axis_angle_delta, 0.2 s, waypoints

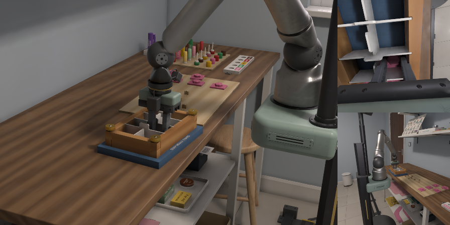R 366 342 53, 0 0 -100, -100 9 0, 30. Base. Camera -174 1616 639, 35 -87 -36, -92 -39 4

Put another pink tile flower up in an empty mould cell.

position: 0.0 0.0 4.7; rotation: 0.46 -0.75 -0.47 0.1
base: 0.0 0.0 0.0
